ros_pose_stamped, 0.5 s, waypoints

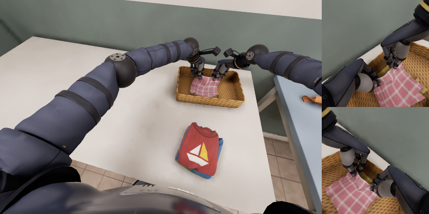R 679 -207 66, -15 25 -96, 97 21 -10, 0, tips 18 43 125, 22 56 127, 5 50 127, -13 47 122, -28 49 109. L 682 -128 66, -18 -23 -96, -95 31 10, 0, tips 16 -37 125, 22 -51 126, 4 -51 126, -12 -43 120, -27 -49 109. Base. Head 8 56. Camera 121 10 554, 55 8 -83, 14 -99 0
right_pose: {position: {x: 0.6787, y: -0.2065, z: 0.0659}, orientation: {x: -0.628, y: -0.764, z: -0.048, w: 0.140}}
right_gripper: {position: 0.0000}
right_thumb: {thumb_x: 0.0177, thumb_y: 0.0428, thumb_z: 0.1249}
right_index: {index_x: 0.0218, index_y: 0.0557, index_z: 0.1270}
right_middle: {middle_x: 0.0053, middle_y: 0.0495, middle_z: 0.1270}
right_ring: {ring_x: -0.0126, ring_y: 0.0466, ring_z: 0.1219}
right_little: {little_x: -0.0277, little_y: 0.0489, little_z: 0.1093}
left_pose: {position: {x: 0.6824, y: -0.1276, z: 0.0662}, orientation: {x: 0.587, y: -0.796, z: 0.041, w: 0.144}}
left_gripper: {position: 0.0000}
left_thumb: {thumb_x: 0.0156, thumb_y: -0.0372, thumb_z: 0.1254}
left_index: {index_x: 0.0217, index_y: -0.0514, index_z: 0.1260}
left_middle: {middle_x: 0.0045, middle_y: -0.0508, middle_z: 0.1259}
left_ring: {ring_x: -0.0119, ring_y: -0.0430, ring_z: 0.1199}
left_little: {little_x: -0.0270, little_y: -0.0485, little_z: 0.1092}
base: {forward: 0.0000, left: 0.0000, turn_left: 0.000}
head: {pan: 0.141, tilt: 0.976}

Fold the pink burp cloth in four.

right_pose: {position: {x: 0.6527, y: -0.2061, z: 0.1030}, orientation: {x: -0.629, y: -0.761, z: -0.032, w: 0.153}}
right_thumb: {thumb_x: 0.0196, thumb_y: 0.0769, thumb_z: 0.1066}
right_index: {index_x: 0.0189, index_y: 0.0324, index_z: 0.1170}
right_middle: {middle_x: 0.0050, middle_y: 0.0372, middle_z: 0.1202}
left_pose: {position: {x: 0.6565, y: -0.1241, z: 0.1029}, orientation: {x: 0.590, y: -0.792, z: 0.024, w: 0.156}}
left_gripper: {position: 0.0002}
left_thumb: {thumb_x: 0.0196, thumb_y: -0.0743, thumb_z: 0.1066}
left_index: {index_x: 0.0186, index_y: -0.0297, index_z: 0.1161}
left_middle: {middle_x: 0.0048, middle_y: -0.0410, middle_z: 0.1208}
left_ring: {ring_x: -0.0121, ring_y: -0.0429, ring_z: 0.1192}
